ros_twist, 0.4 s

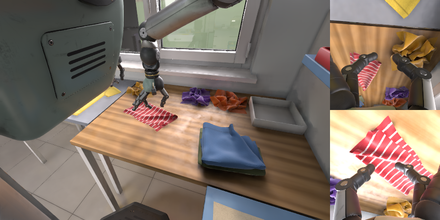R 459 -20 88, 1 -1 -100, -49 87 -1, 39, tips 0 -29 145, 23 102 129, 0 27 147, -23 101 130. L 607 273 126, 0 -11 -99, 100 -2 0, 28, tips 0 24 145, 23 -102 129, 0 -22 146, -23 -103 129. Base. Camera -86 -279 482, 76 30 -58, 33 -94 -5

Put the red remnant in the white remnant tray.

right_twist: {linear: {x: 0.015, y: 0.033, z: -0.002}, angular: {x: 0.01, y: -0.01, z: -0.59}}
right_gripper: {position: 0.040}
right_thumb: {thumb_x: 0.000, thumb_y: 0.000, thumb_z: 0.000}
right_index: {index_x: 0.000, index_y: 0.000, index_z: 0.000}
right_middle: {middle_x: 0.000, middle_y: 0.000, middle_z: 0.000}
right_ring: {ring_x: 0.000, ring_y: 0.000, ring_z: 0.000}
left_twist: {linear: {x: 0.000, y: 0.001, z: 0.000}, angular: {x: 0.00, y: 0.00, z: 0.00}}
left_gripper: {position: 0.028}
left_thumb: {thumb_x: 0.000, thumb_y: 0.000, thumb_z: 0.000}
left_index: {index_x: 0.000, index_y: 0.000, index_z: 0.000}
left_middle: {middle_x: 0.000, middle_y: 0.000, middle_z: 0.000}
left_ring: {ring_x: 0.000, ring_y: 0.000, ring_z: 0.000}
cmd_vel: {linear: {x: 0.000, y: 0.000}, angular: {z: 0.000}}
